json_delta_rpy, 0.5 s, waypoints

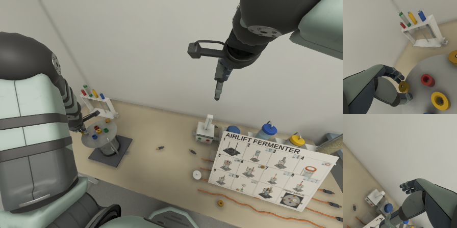R 457 -22 512, 0 0 -100, 100 0 0, 81, tips 13 -10 103, 18 89 104, 3 90 105, -11 90 102. L 355 554 197, 0 0 -100, -26 -97 0, 34, tips 13 -16 105, 20 -62 105, 5 -62 105, -8 -34 55. Base. Camera 130 24 718, 66 19 -73, 28 -96 0

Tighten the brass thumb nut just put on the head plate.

{"right": {"position": {"x": 0.2, "y": -0.1, "z": 0.0}}, "left": {"position": {"x": 0.4, "y": -0.1, "z": -0.1}, "rotation": {"roll": 0.0, "pitch": 0.0, "yaw": -0.1}, "grip": 0.28, "thumb": {"thumb_x": 0.1, "thumb_y": -6.6, "thumb_z": 0.0}, "index": {"index_x": 0.0, "index_y": 4.0, "index_z": 0.0}, "middle": {"middle_x": 0.0, "middle_y": 5.0, "middle_z": 0.0}, "ring": {"ring_x": 0.0, "ring_y": 0.0, "ring_z": 0.1}}}
